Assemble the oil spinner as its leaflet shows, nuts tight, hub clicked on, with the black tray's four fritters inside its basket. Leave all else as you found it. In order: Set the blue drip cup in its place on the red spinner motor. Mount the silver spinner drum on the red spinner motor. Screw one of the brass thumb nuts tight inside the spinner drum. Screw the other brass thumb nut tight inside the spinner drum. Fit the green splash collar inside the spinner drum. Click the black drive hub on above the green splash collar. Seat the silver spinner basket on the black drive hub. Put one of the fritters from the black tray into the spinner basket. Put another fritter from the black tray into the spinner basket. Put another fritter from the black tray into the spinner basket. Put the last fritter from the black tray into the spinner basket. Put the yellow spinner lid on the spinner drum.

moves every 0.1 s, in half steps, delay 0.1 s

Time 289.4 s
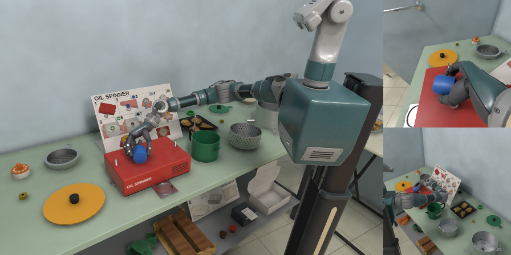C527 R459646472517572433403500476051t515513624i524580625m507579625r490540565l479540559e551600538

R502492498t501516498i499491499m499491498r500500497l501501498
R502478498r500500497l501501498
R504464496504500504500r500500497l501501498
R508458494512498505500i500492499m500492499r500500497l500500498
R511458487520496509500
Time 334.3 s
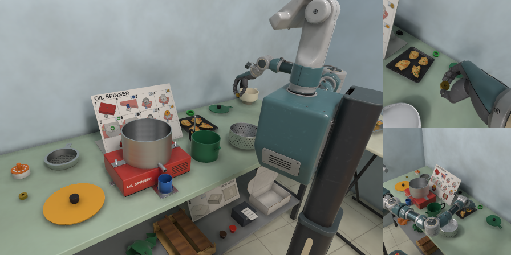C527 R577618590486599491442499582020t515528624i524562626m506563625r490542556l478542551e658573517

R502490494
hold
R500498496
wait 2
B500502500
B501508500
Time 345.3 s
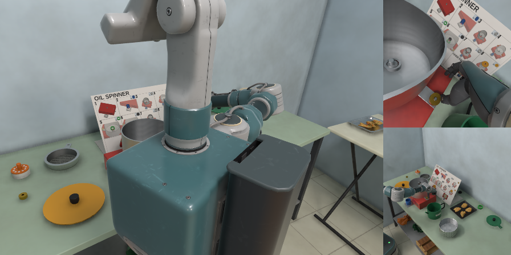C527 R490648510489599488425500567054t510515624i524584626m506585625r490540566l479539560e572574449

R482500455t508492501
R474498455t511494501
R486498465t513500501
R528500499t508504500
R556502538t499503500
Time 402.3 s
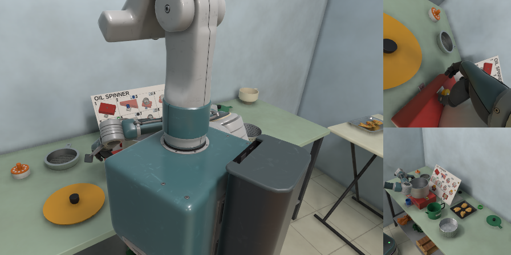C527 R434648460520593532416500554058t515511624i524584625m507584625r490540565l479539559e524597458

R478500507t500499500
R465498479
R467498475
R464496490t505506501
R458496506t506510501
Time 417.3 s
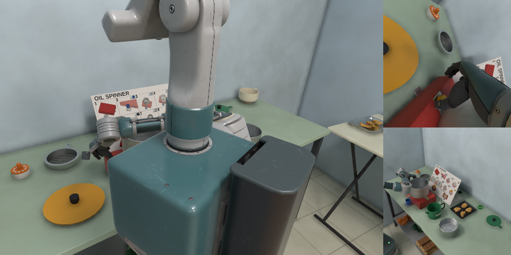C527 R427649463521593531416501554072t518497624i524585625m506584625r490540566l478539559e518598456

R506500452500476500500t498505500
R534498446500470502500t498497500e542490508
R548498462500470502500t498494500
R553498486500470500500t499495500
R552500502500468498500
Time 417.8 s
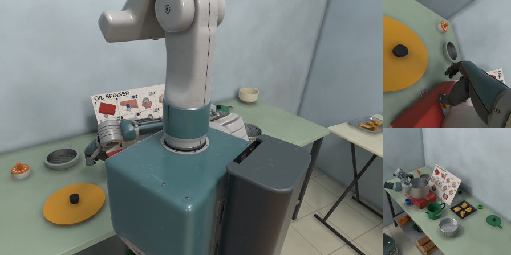C527 R428649455514593535407500537057t516512624i524585625m506584625r490540566l478539559e522597458

R545500520500468500500
R537500528498472500500
R523498521500482500500
R508498508500492500500
hold
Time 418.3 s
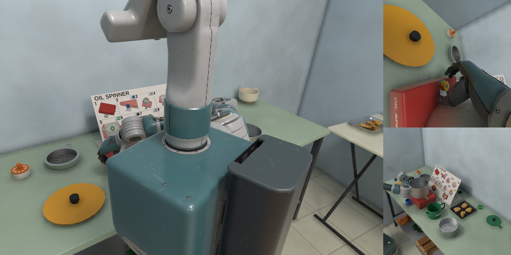C527 R439649460506593537401500514060t515510624i524585625m506584625r490540566l478539559e539591458

hold
hold
Rt500506500i500494501m500494500
Rt500512500i500488501m500489500
Rt500512500i500488500m500488500
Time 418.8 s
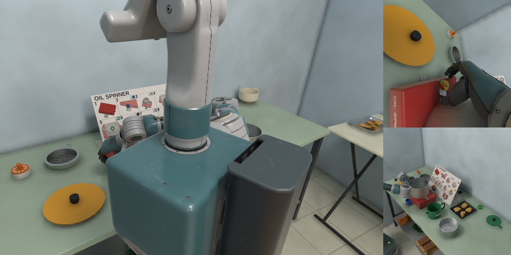C527 R439649460505593537401500513054t515512624i524582625m506581625r490540566l478539559e539591458

Rt500511500i500488500m500488500
Rt500510500i500487500m500488500
Rt500510500i500488500m500488500
Rt500510500i500493500m500494500
Rt500505498i499496498m500496498
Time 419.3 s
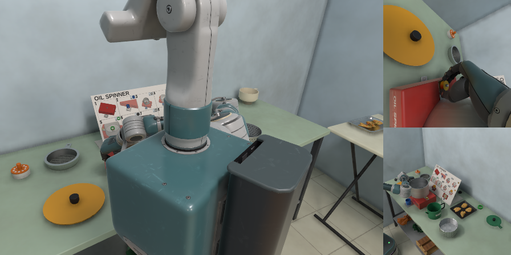C527 R438649460505593537401500513022t515526625i524564626m507564626r490540566l478539559e539591458

Rt502520493i498490496m499490495r500500498l501500498
Rt503532486i497483493m499484491r500500497
R500498496500508500500t504536484i497481493m499482491l501500497
R498498498500522500500t502529489i498484495m499484493r500500497
R498498498500532500500t501524491i498486496m499485494r500500497l501500497
R498498498502536500500t502525491i498487496
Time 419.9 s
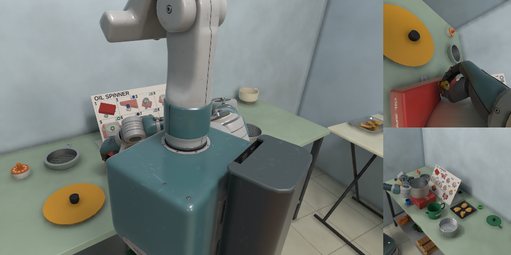C527 R438649460508593537402500519019t516529624i524561625m506564625r490540563l479539556e538592458

R498498498502536500500t504529489i497487495m500484493r500500497l500500498
R498498500502538500500t505532486i497485494m499482491l500500498
R500498500500532500500t506536484i496484493m499480490r500501497
R500498500500524500500t507536484i496485494l500501498e478502501
R502498500500516498500r500501498
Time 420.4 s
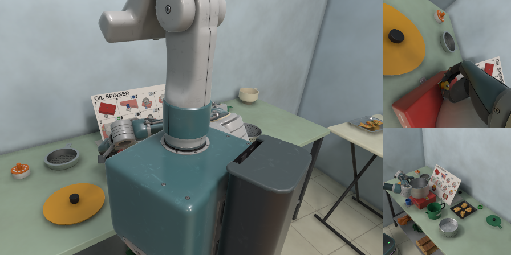C527 R438649459518593533412500548018t513529624i525559625m506564625r490540559l479539553e530596458

R502498502502514498500
R502498502502512498500r499501499l500501499
R504498500502512500500
R504498502500514500500t509536483r499501499l500501499
R504498502500514498500
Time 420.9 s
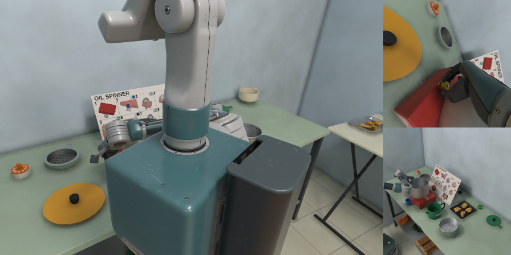C527 R438649459521593531418500557018t512529624i523559625m508564625r490542557l478541551e526597458

R504498502500514498500
R504498502502514498500
R504500502502514500500
R504500502500514498500t510535484m497478490r500501499
R504500502500514498500
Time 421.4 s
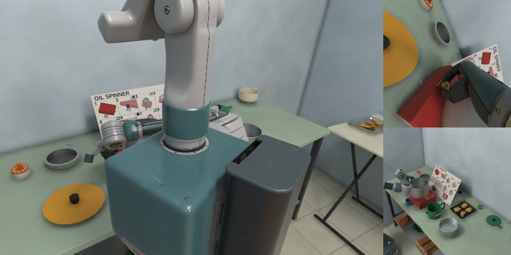C527 R438649459524593528425500566018t512529624i524560625m508565625r490542556l478541551e523598457

R504500502500514498500
R502498498500498500500
Rt497525488i498485494m503475487
hold
Rt496525488i498487495
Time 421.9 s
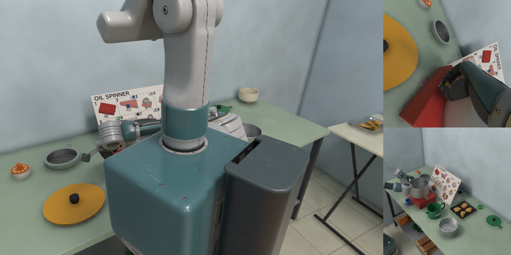C527 R437649459525593526427500568007t523538622i522556624m502564626r490543556l478541551e522599457

Rt495526488i498490496
R502498496500500500500
Rt494526488
hold
Rt493525488i499493497
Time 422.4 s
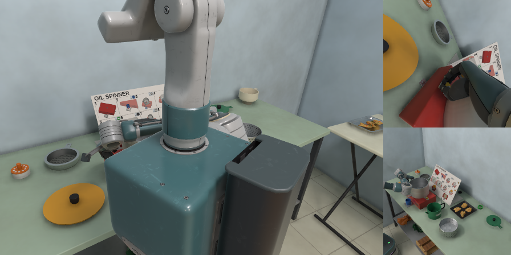C527 R437649459525593526427500568005t522537622i522552623m504563625r490543556l478541551e522599457

Rt494522490i499494497m501479489
R506498500t497509496i500498499m501491496
R508496502502500498500t501500500i500501500m499500500
Rt500499500i500502500m496501500
R508498502t500498500i500502500m498501500
Rt499497500i499502500m499501499
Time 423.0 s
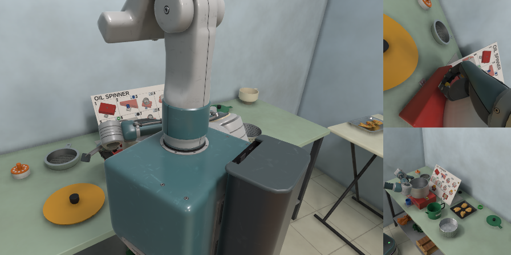C527 R437649459525593527427500568009t523536622i523554624m505566626r490543556l478541551e522599457

Rt498494500i500504500m499503499r500500501
Rt495486501i500515501m500509499r500499502l501498503
Rt492478502i500522501m501515499r500498506l500498505
Rt494484502i500524501m502510500r500499504l500499504
R500500496500500500500t497493501i500511500m502503500l500500503
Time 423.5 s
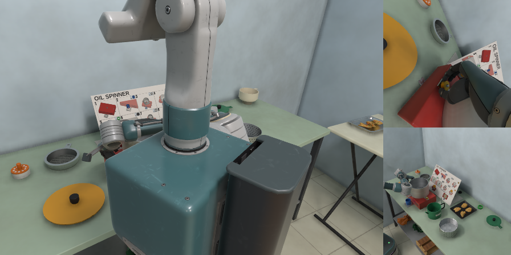C527 R438649460526593527427500568034t519523623i524569625m504575625r490542558l478540553e522599457

Rt499500500i500501500m501497500r500498503l500501503
Rr500498504
R498498496i500497501l501500502
R498496496l501500501
R496486494r500501501l501500501
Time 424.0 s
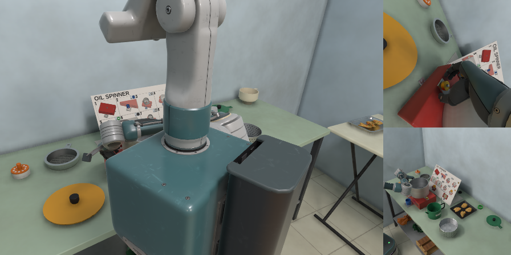C527 R438649459526593527427501568047t515516624i523578625m506577625r490539564l478540558e522599457

R494476490r500501501l500500501
R487460487r500501501l500499501
R481448485
R485430489502508502500
R498420496502518504500
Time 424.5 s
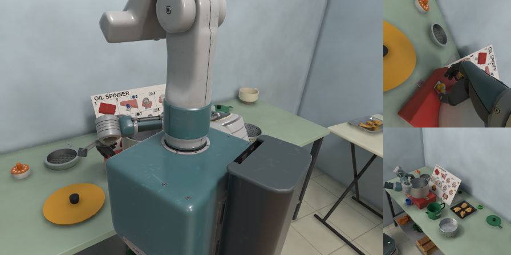C527 R435642458525593527427500568046t515516624i524577626m506577625r490540566l478539559e519597457

R514406505500526508500e492466508
R529402515500530508500e505460512
R551412528502532508500
R570432539502532508500
R588456548500534510500
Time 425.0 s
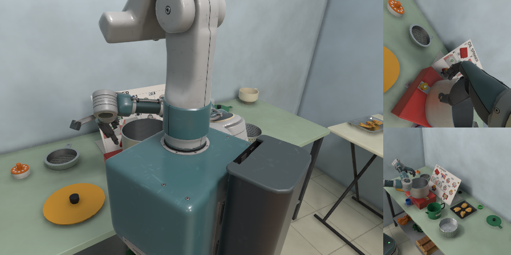C527 R440620460525594522443496582046t515516624i524577626m506577625r490540566l478539559e518589459

R596476552500534510500
R598492552500534508500
R598496554502532508500
R598494554502532508500e598474488
R598494554502534508500e595470484
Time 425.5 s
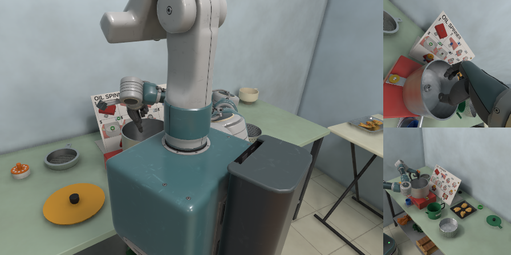C527 R463614473522596516470491595046t515516624i524577626m506577625r490540566l478539559e539586460

R598494552500534510500e593468478
R598494552500534510500e591470472
R598492554502532510500
R598494554502532508500
R600494554500534508500
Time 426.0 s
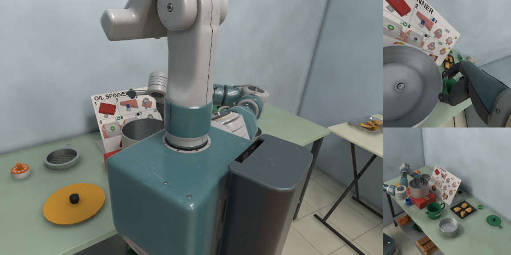C527 R488613487518598511499489599046t515516624i524577626m506577625r490540566l478539559e562577454

R600492554500534508500
R600494552502534510500e558466463
R598494552502532510500e552470464
R598494552502532510500e545478466
R598492554502532508500e537476468
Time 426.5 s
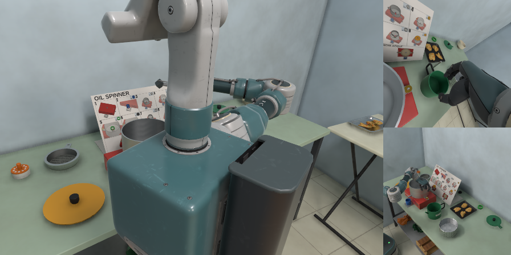C527 R513612501512599507529489595046t515516624i524577626m506577625r490540566l478539559e578568445

R598494552500532508500
R594494550500532508500
R582494542502528508500
R570496535502524506500
R555496528502518504500
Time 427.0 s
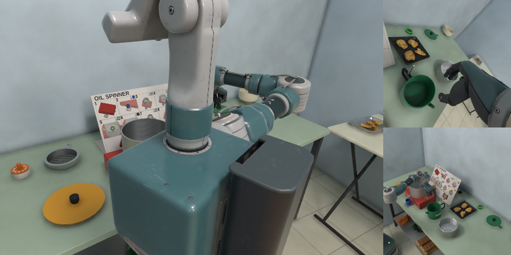C527 R537611515506600505554492584046t515516624i524577626m506577625r490540566l478539559e585564438

R545496520502514504500
R526496511502510502500
R512498503
hold
R500498498500500500500
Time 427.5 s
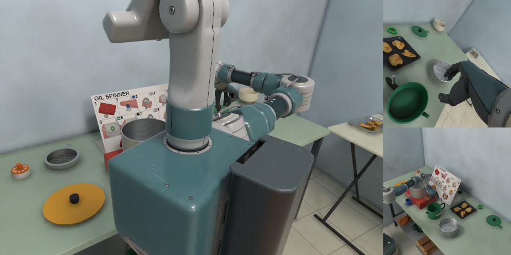C527 R546610520504600506563493577046t515516624i524577626m506577625r490540566l478539559e587562437

hold
hold
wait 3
R498498498
hold
hold
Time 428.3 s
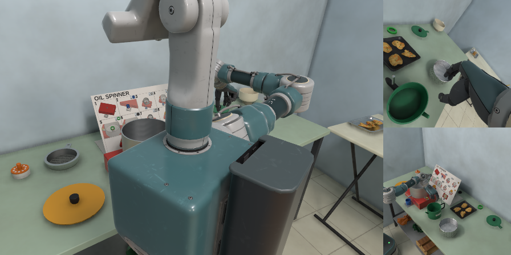C527 R546610520504600505563493577046t515516624i524577626m506577625r490540566l478539559e587563437

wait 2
B499497502
B497493505
R500500498 B494489509
B492485512
B490481515
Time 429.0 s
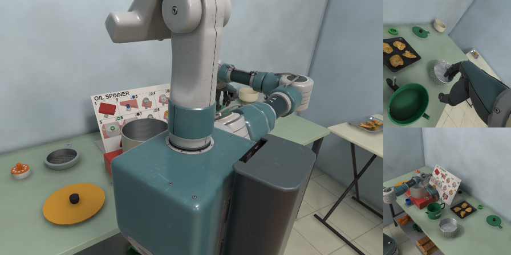C527 R546610522504600506562493578046t515516624i524577626m506577625r490540566l478539559e587563439

B488477517
B486474520
B484470523
B483467526
B481463528
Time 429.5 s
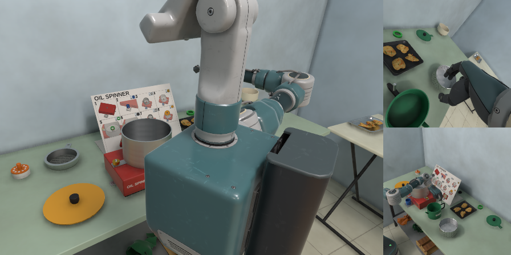C527 R546610529503600506557493582046t515516624i524577626m506577625r490540566l478539559e592563450

B480460531
B479458533
B478456535
B477454535
B475451537
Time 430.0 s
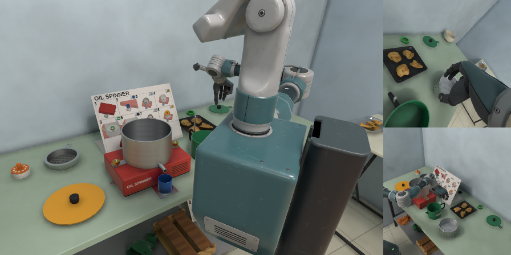C527 R544610542503600506548493587046t515516624i524577626m506577625r490540566l478539559e599563468

B475450538
B474448540
B474448540
B474447541
B474447541
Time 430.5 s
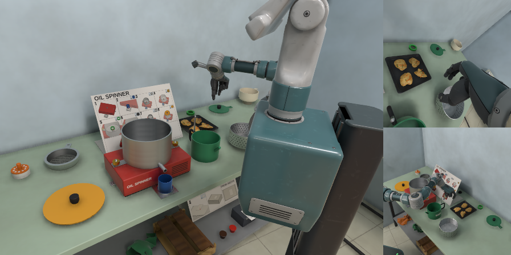C527 R541610558502600506536493593046t515516624i524577626m506577625r490540566l478539559e606563492

R500498496 B474447541
B474448540
B475449539
B475450538
B476451538
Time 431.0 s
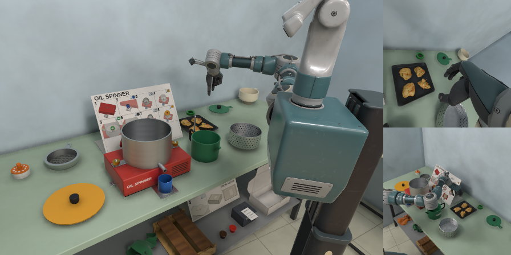C527 R535610573501600507522493597046t515516624i524577626m506577625r490540566l478539559e608563517

B476453537
B477455535
B478457533
B480460531
B481463529
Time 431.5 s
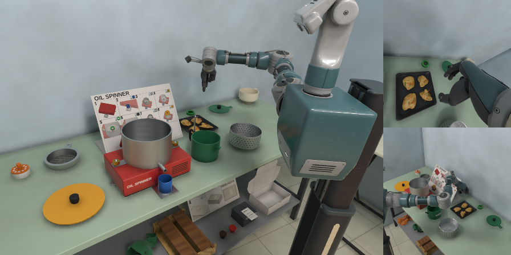C527 R528610586500600507510493599046t515516624i524577626m506577625r490540566l478539559e607563540

B483466526
B484469524
B486473521
B487476518
B490480515
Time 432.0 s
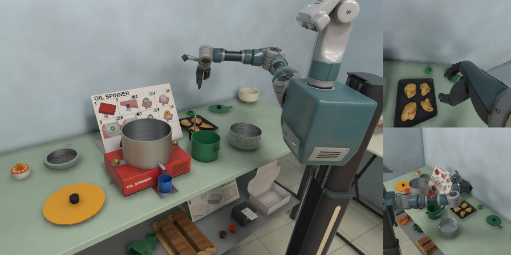C527 R521610595499600507501493600046t515516624i524577626m506577625r490540566l478539559e605563557

B492484512
B494488509
B496492506
hold
hold
